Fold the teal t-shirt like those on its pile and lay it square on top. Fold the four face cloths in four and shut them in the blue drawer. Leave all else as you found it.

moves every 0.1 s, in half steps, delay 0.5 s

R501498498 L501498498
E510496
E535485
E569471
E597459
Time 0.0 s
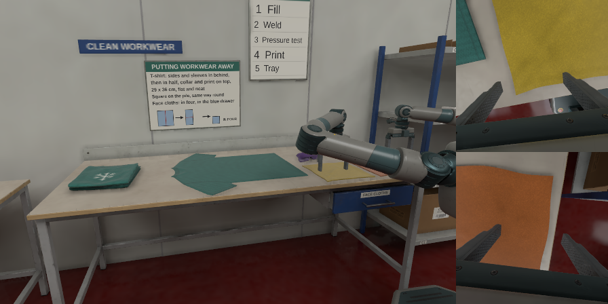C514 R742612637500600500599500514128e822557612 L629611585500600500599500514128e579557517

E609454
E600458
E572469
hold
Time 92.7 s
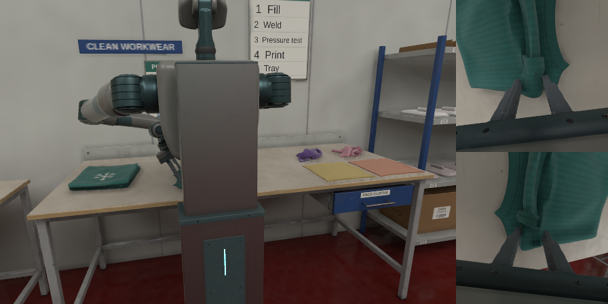C514 R448612565543590509588456517045e492523592 L438612617544590508412544483046e352529551

R498512498495502523500 L498512498497500524500
R493516496493500531500 L495516497493500531500e544472541
R489516495492500535500 L489516495492498535497e553468547
R485514495492500537500 L484514496493500539500
R483510492492500535496 L481512494494500538497
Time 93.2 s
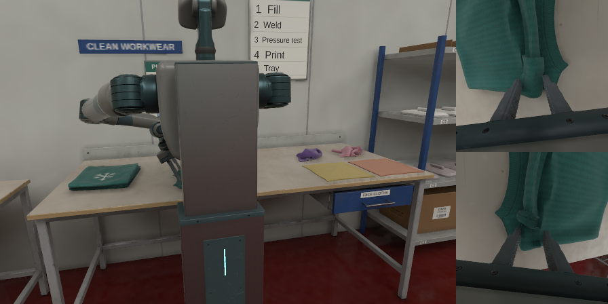C514 R448613565539592508590460518045e495523593 L437613617539592507410540482046e354528553

R475508492494500527500 L473508492495500530500
R465504490496500518500 L465504490496500520497
R454504488497500512496 L452504487497500512500
R442502485498500508500 L442502485498500508497
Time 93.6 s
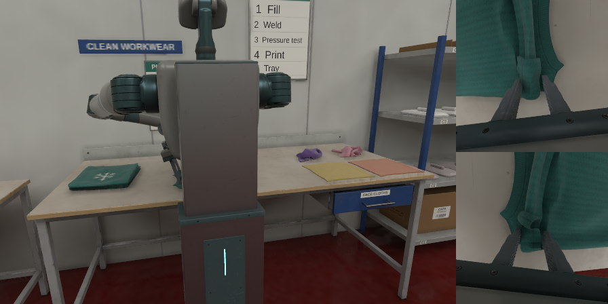C514 R446616565521598504596479519045e505526597 L436616617521598504404522481043e362523559

R436502484498500508496 L436504484498500508500
R434502485498500508500 L434502485498500508497
R436502484500500510497e459508483 L436502486498500508500e473492482
R442500485500500508500 L440500486498500508500
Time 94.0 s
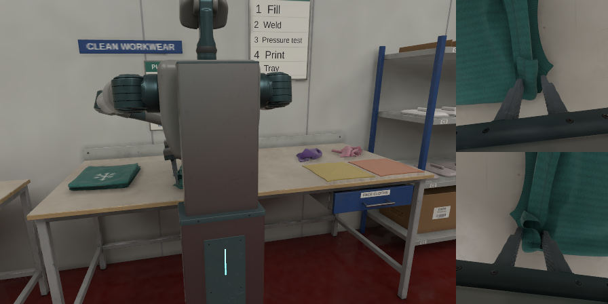C514 R441617563508600501598492519037e509529597 L430617616507600502402508481038e365520562

R452496487500500508500 L452494487498500508500
R459488491499500506504 L461488489499500506503
R471472493 L471470491
R479454495500500502504 L477454493500500502504
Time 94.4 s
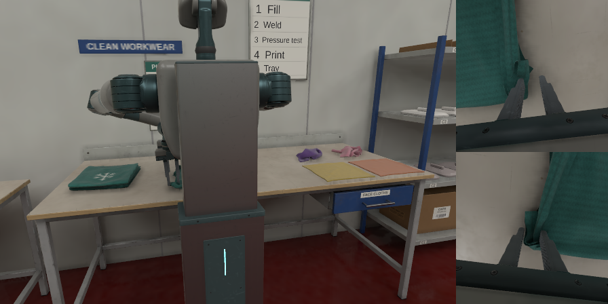C514 R429618561504600500598496519030e502531595 L419618613503600501402504481032e359519558

R487444495 L489444495
R497446495500500502504 L497446497500500502503
R510452500 L510452500
R524458503500500500504 L524458503500500500504
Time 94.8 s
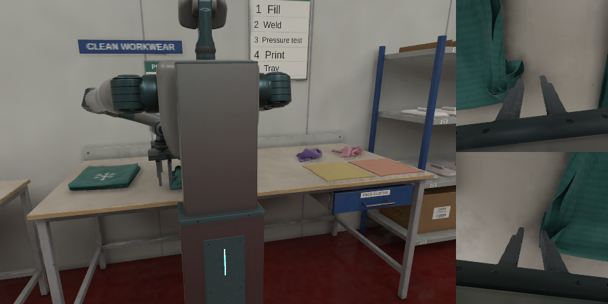C514 R422616560501600499598499519034e497530593 L411616612500600500402500481035e355517555

R536462506 L538462506e522480519
R545466508 L547464509500500500503e529480525
R551470509 L554470508e536486531
R554476508500500500504 L556476508e537494529
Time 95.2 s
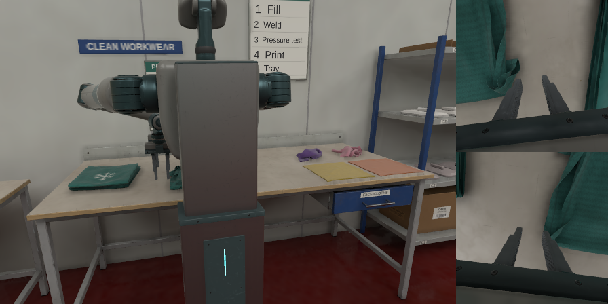C514 R420608559500600499598500519042e497526593 L409608611500600500402500481042e353512554

R547482509 L549482509e533496526
R538488506 L539488507
R524494503 L524492503
hold
